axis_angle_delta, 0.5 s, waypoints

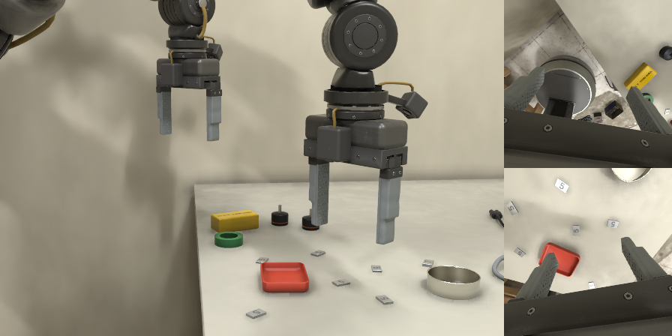R 404 -498 882, 0 0 -100, -11 -99 0, 85. L 519 -92 943, 0 0 -100, 0 -100 0, 110. Camera -164 -861 1071, 73 66 -18, 67 -74 1

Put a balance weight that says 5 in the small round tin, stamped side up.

right position: 1.7 1.5 -4.2; rotation: 0.01 0.00 -1.00 16.3; gripper: 2.6
left position: 0.1 0.0 -0.1; rotation: -0.18 0.98 0.06 0.1
